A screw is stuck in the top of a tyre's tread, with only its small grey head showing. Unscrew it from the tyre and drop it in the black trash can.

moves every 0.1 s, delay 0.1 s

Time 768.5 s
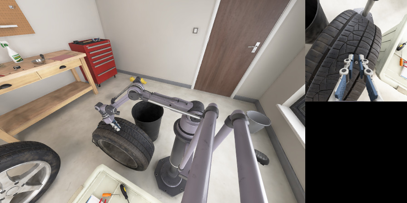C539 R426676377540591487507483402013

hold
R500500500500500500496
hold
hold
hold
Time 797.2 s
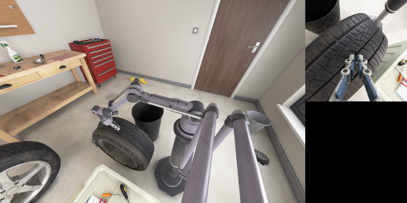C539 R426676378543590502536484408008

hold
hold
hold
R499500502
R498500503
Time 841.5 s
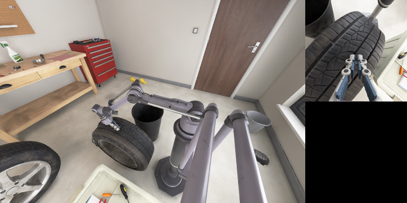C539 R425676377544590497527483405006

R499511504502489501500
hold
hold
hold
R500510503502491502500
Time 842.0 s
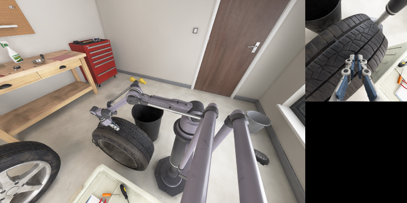C539 R424676378544590503539484409007

R500509502503484501500
R500509502503481500500
R499509502503481500500
R499509502503481501500
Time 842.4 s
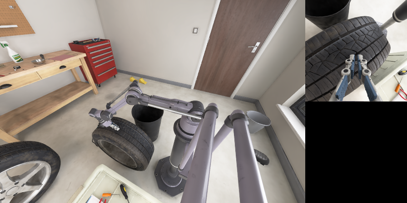C539 R424676378543589513555486418007

R499509502502482501500
R499509502501488501500
hold
R500509502
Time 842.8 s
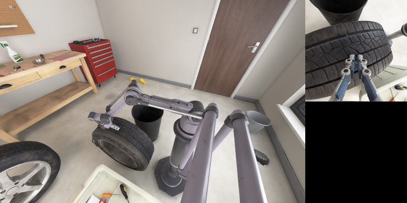C539 R424676378539589524572487432007

hold
hold
hold
hold
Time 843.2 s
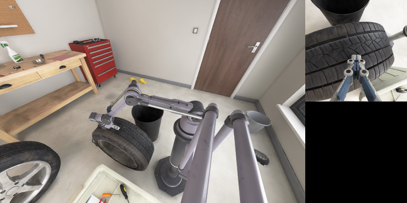C539 R424678379539589526573488433000

hold
R497501498500500501510
R498499499500500501507
R499495498
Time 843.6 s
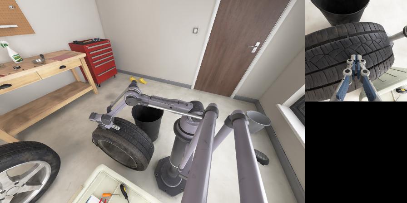C539 R424678379539588526573488432010

R499492498499501501500
R500492498498507501500
R502495499498514501500
R502498500498518501500
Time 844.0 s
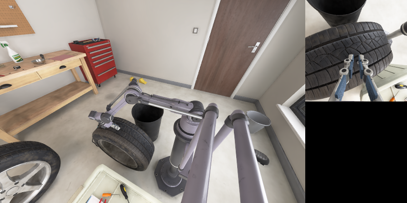C539 R425675378540589522568487428013

R502500500498519501500
R503500499498518501500
R502500498498518501500
R502501498498518501500
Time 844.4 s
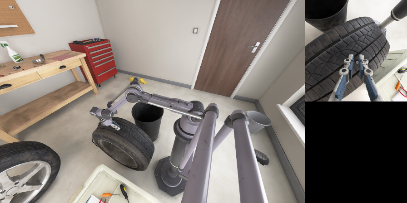C539 R426675378543590508545486412013

R502502499498516501500
R501502500499510500500
R500502500
hold
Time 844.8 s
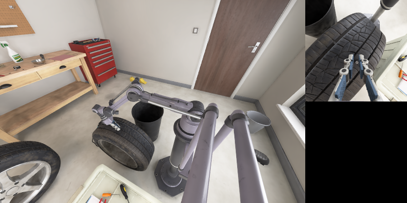C539 R426675377543590497527484405013

R500501500
hold
hold
R498499501500493500496
R497499501501487500500
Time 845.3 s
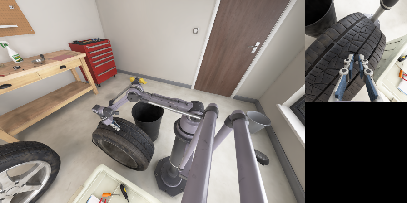C539 R426676377543590498529484406013

R499499499501491500500
R501500498
hold
hold
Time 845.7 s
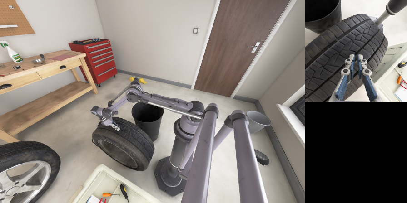C539 R426675377543590503539485409008

hold
R499500502
hold
hold
R501501499
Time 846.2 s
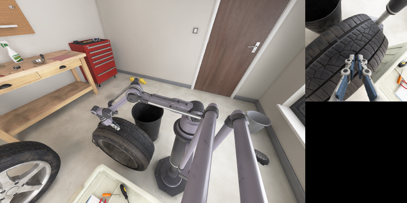C539 R426675378543590503539485409008

hold
R501500499
hold
hold
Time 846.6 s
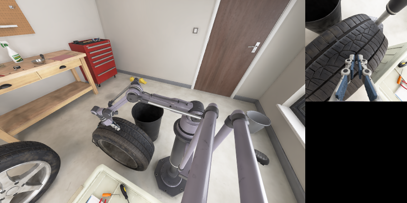C539 R426676377543590503539485409008

R500501500
hold
R500502500
hold
R499503501
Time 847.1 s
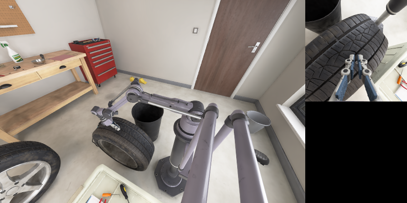C539 R426676377543590503539485409008

R499503501
R499504501
R499505501
hold
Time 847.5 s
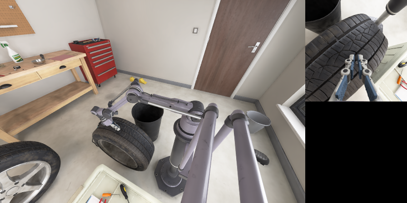C539 R426676377543590503539484409008

hold
R499506501
R499507501501499501491
R499508500
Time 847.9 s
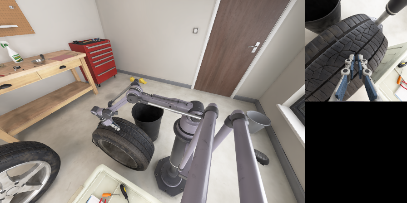C539 R426676377544590503539484409009

R499510500
hold
R500511500
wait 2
R499511501501492501500
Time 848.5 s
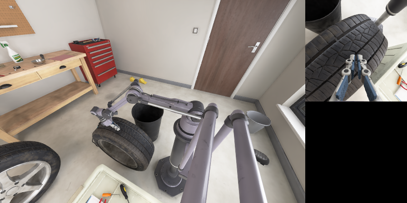C539 R426676377544590503539484409005

R498511501502485501500
R498511501503481501500
R498511501503480501500
R498511501502481501500
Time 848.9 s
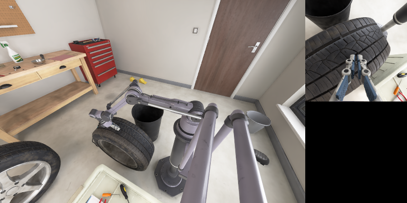C539 R425676377543589513554485417005

R498511501502482501500
R498511501501488502500
R499511501
hold
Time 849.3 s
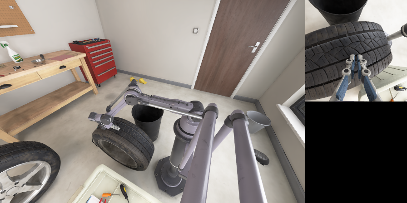C539 R425676377540588525572487432005

hold
R499511501501491501500
R498511501502483501500
R498511501502481501500
R498511501501481501500
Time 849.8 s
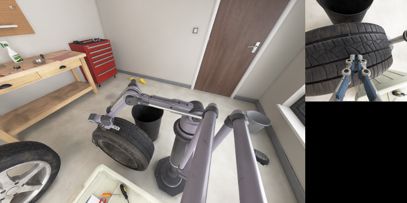C539 R425676377537588531580487441005

R498511501501480501500
R498511500501481501500
R499511501500488501500
R499511501
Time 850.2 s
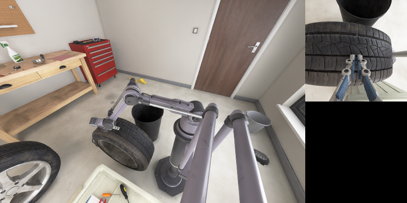C539 R424676377528587542593487464005

hold
hold
R498511500500491502500
R498511499501483501500
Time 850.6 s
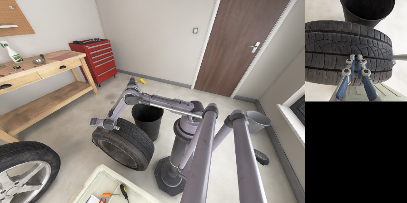C539 R424676377527587542594487467005

R498511498501481501500
R498511498500481501500
R498511498500480500500
R498511498500482500500
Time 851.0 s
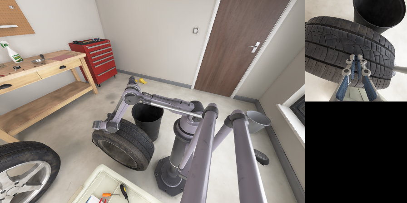C539 R424676377515585550599487491005

R498511499499488501500
R498511499498495501500
hold
hold
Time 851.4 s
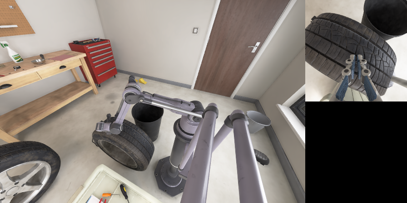C539 R423676376507584554599486508005

R498511499499491501500
R498511498499483500500
R498511498500481500500
R498511498500481500500
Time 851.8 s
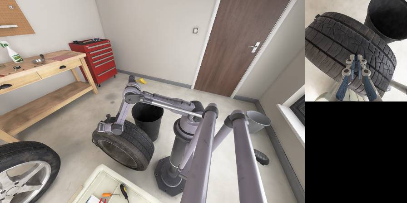C539 R423676376503584555598486516005

R498511498499481500500
R499511498499482500500
R499511498499488500500
hold
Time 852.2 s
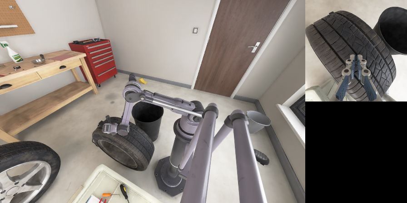C539 R423676376489582556590484541005

hold
R499511499497492499500
R498511498497485498500
R499511498497489499500
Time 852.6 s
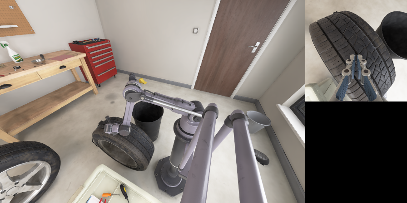C539 R423676375483582555584483551004

hold
hold
R499511502
R499510502499500500510
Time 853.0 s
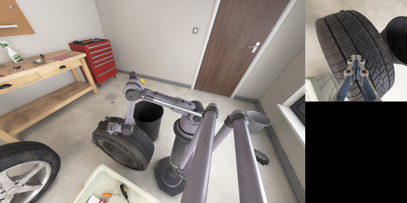C539 R423676375479583552579483559000

R500506501499500500507
R500502500
R500498499
R500495498499501500500
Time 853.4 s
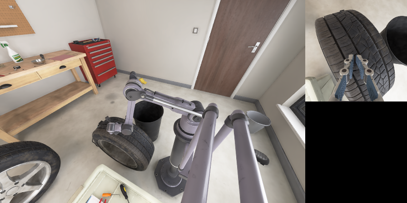C539 R423676375479583552579483559012

R501495500499505500500
R502496502499509500500
R503499503499511500500
R502501502499511501500
